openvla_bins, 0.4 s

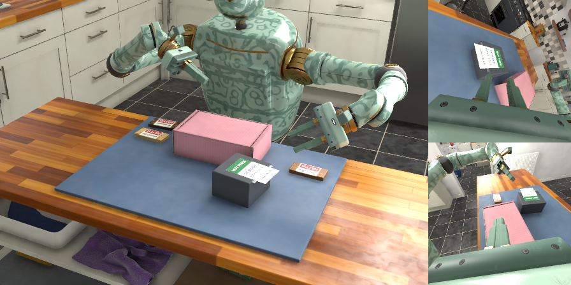R -32 -184 1530, 73 65 -22, -50 29 -82, 0. L 207 -3 1338, -90 39 19, -31 -88 36, 32. Base. Camera 774, 1 -88 -47

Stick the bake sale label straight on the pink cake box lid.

128 129 128 127 127 127 1 131 136 104 199 104 100 74 128 128 128
